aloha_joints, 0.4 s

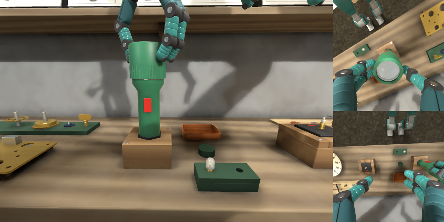R joints 133 73 -70 111 119 -102 -17, 422 -161 262, 0 1 -100, 1 100 1, 69, tips 0 -44 146, 12 42 146, -12 42 146. L joints 157 48 -112 102 -50 71 126, 447 30 188, 0 0 -100, 55 84 0, 56, tips 0 37 145, 12 -36 147, -12 -36 146. Torso joints 380. Base. Head 0 14. Camera 188 0 154, 97 0 -24, 0 -100 0
[2.740, 0.843, -1.948, 1.782, -0.878, 1.244, 2.200, 0.45, 0.000, 0.037, 0.145, 0.012, -0.036, 0.147, -0.012, -0.036, 0.146, 2.321, 1.272, -1.217, 1.937, 2.079, -1.787, -0.298, 0.55, 0.000, -0.044, 0.146, 0.012, 0.042, 0.146, -0.012, 0.042, 0.146, 0.380, 0.000, 0.000, 0.000, -0.001, 0.244]

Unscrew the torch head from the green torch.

[2.613, 0.877, -1.779, 1.785, -0.988, 1.340, 1.817, 0.54, 0.000, 0.044, 0.145, 0.012, -0.042, 0.147, -0.012, -0.042, 0.146, 2.317, 1.273, -1.218, 1.938, 2.078, -1.784, -0.298, 0.55, 0.000, -0.044, 0.146, 0.012, 0.043, 0.146, -0.012, 0.043, 0.146, 0.381, 0.000, 0.000, 0.000, -0.001, 0.243]
